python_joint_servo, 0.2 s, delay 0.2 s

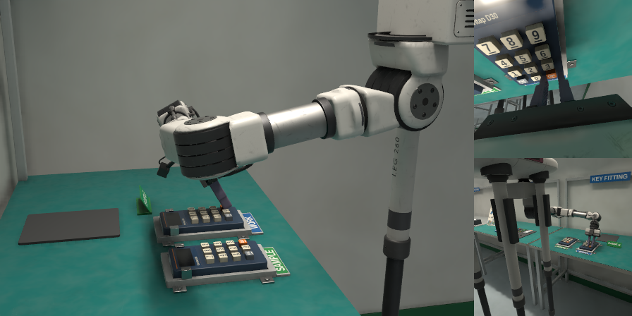R joints -6 81 96 106 -108 -85 88, 456 -345 50, -47 5 -88, -12 -99 0, 20. Torso joints 654. Base. Camera 844 863 508, -32 -91 -27, -94 33 0
arm.servo_j([-0.104, 1.415, 1.681, 1.856, -1.887, -1.478, 1.531])
arm.gripper.move(0.020)
torso.move(0.654)
base.move(0.000, 0.000, 0.000)

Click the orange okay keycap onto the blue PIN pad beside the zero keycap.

arm.servo_j([-0.106, 1.420, 1.670, 1.863, -1.894, -1.485, 1.524])
